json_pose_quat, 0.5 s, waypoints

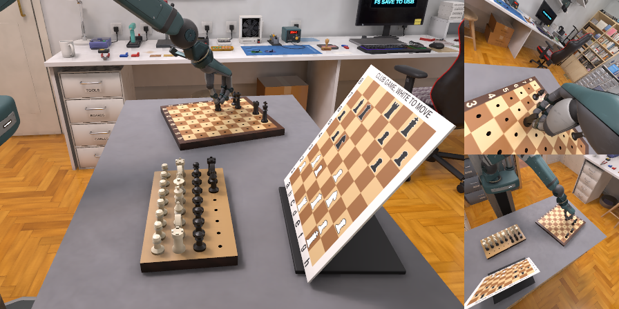R 622 412 908, 0 0 -100, 82 57 0, 1, tips 14 39 124, 24 59 126, 6 52 124. Camera 675 -660 1274, -1 89 -46, 100 1 0
{"arm": {"position": [0.622, 0.412, 0.908], "rotation": [0.000, -0.463, -0.886, -0.001], "gripper": 0.001, "thumb": [0.014, 0.039, 0.124], "index": [0.024, 0.059, 0.126], "middle": [0.006, 0.052, 0.124]}}

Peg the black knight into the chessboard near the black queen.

{"arm": {"position": [0.621, 0.412, 0.906], "rotation": [0.001, -0.463, -0.887, 0.000], "gripper": 0.023, "thumb": [0.015, 0.027, 0.124], "index": [0.024, 0.066, 0.126], "middle": [0.007, 0.066, 0.125]}}
